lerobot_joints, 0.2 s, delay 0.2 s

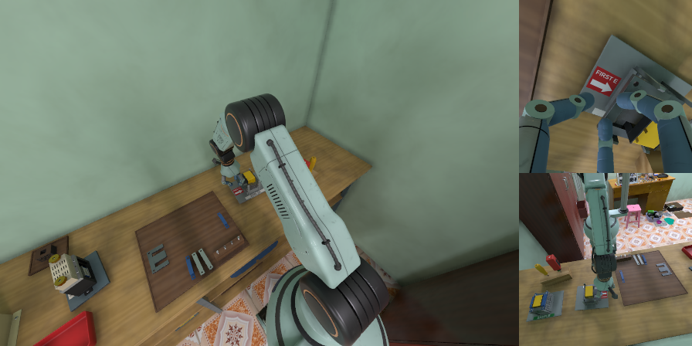R joints 3 46 86 -10 43 99, 565 -62 94, -1 -13 -99, -8 -99 13, 30, tips 0 -23 146, 20 12 146, -20 12 146. Torso joints 316. Base. Camera 33 164 768, 55 -39 -73, -58 -82 0
{"j1.pos": 3.0, "j2.pos": 46.4, "j3.pos": 86.4, "j4.pos": -10.3, "j5.pos": 43.2, "j6.pos": 99.0, "grip.pos": 21, "thumb_x.pos": 0.0, "thumb_y.pos": -23.3, "thumb_z.pos": 146.0, "index_x.pos": 20.0, "index_y.pos": 11.8, "index_z.pos": 145.8, "middle_x.pos": -20.1, "middle_y.pos": 11.6, "middle_z.pos": 145.8, "t1.pos": 316.4, "forward.pos": 0.0, "left.pos": 0.0, "turn_left.pos": 0.0}

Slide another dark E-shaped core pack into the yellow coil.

{"j1.pos": 1.9, "j2.pos": 48.2, "j3.pos": 85.9, "j4.pos": -11.1, "j5.pos": 42.5, "j6.pos": 100.9, "grip.pos": 22, "thumb_x.pos": 0.0, "thumb_y.pos": -23.9, "thumb_z.pos": 146.7, "index_x.pos": 20.8, "index_y.pos": 11.6, "index_z.pos": 146.6, "middle_x.pos": -20.8, "middle_y.pos": 11.6, "middle_z.pos": 146.6, "t1.pos": 316.4, "forward.pos": 0.0, "left.pos": 0.0, "turn_left.pos": 0.0}
